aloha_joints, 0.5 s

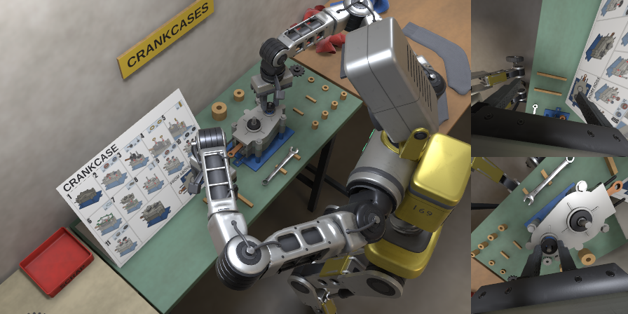R joints 99 33 -92 102 98 -91 -76, 431 -109 149, 0 0 -100, 58 81 0, 30. L joints 122 56 -112 110 108 -89 130, 407 247 192, 0 0 -100, 98 -19 0, 110. Torso joints 378. Base. Camera 40 769 1282, 28 -48 -83, -87 -50 0
[2.126, 0.973, -1.958, 1.922, 1.882, -1.545, 2.262, 1.00, 1.719, 0.583, -1.605, 1.776, 1.704, -1.590, -1.324, 0.28, 0.378, 0.000, 0.000, 0.000]

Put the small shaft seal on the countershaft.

[2.126, 0.973, -1.957, 1.922, 1.883, -1.545, 2.262, 1.00, 1.693, 0.585, -1.618, 1.784, 1.676, -1.567, -1.320, 0.20, 0.378, 0.000, 0.000, 0.000]
